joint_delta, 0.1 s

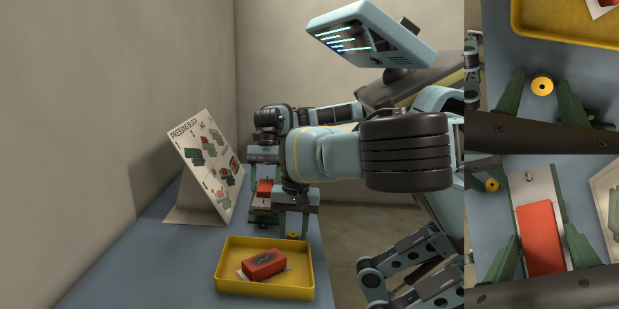R joints 110 5 -75 87 -96 73 -14, 484 146 883, -3 51 -86, 100 5 0, 57. L joints -38 121 59 131 -92 73 157, 398 265 816, 1 1 -100, 100 -3 1, 40. Torso joints 332. Base. Camera 387 916 1229, 23 -93 -30, -97 -23 -3

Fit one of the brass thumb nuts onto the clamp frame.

R499500499500499499500512 L500500500500500500500481
